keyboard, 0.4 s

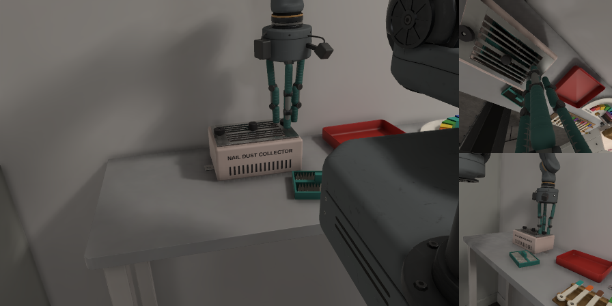R 112 314 802, 0 100 0, 1 0 100, 31. Camera 417, -2 44 90, 100 5 0

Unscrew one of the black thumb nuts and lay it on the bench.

> f1 e48
